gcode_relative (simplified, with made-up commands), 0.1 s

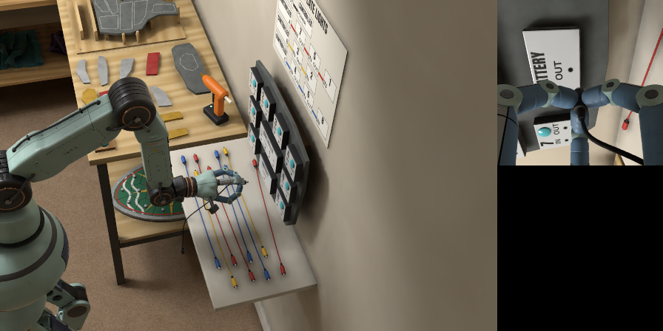R 620 12 938, 98 -1 -17, -14 51 -85, 7, tips 0 -11 132, 10 5 132, -11 6 133. Base. Camera 168 -1186 2425, 24 63 -74, 95 -31 5

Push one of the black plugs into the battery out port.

G91 G1 X9.5 Y-0.3 Z0.7 A0.2 B-0.8 C0.0 S4.8
